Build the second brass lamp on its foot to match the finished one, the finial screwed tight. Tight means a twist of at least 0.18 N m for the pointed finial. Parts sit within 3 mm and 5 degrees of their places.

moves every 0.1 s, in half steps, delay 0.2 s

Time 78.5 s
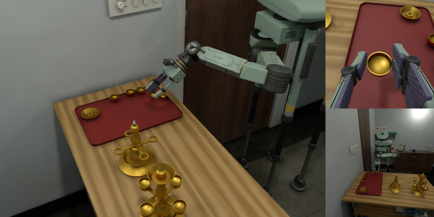C537 R487697540428559462450494586040e604664511

R503486379499484502500
R504490382499488502500e530506497
R504492382499490502500
R504490382499492502500
R503492384499492502500
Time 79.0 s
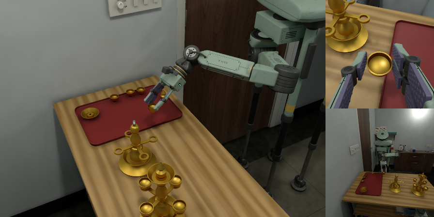C537 R487692511436559451437495577040e611664510

R503492388497492501500
R504496400497492501500
R503502424
R502508454499498502500
R501506480
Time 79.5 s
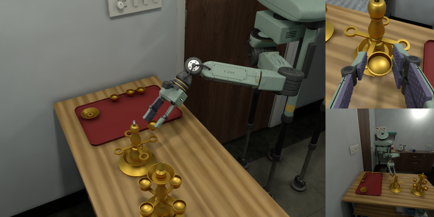C537 R487690481439558446431495572040e614667509

hold
hold
hold
R500500500
hold
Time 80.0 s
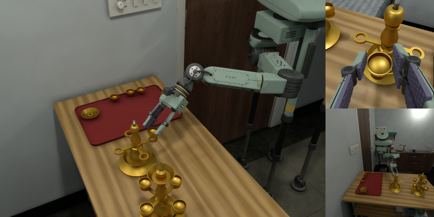C537 R488691475439557445431494572040e615669509

R500508500
R500514500e500502500
R500520500e504504500
R500518500
R499516502
R499512502502500501513
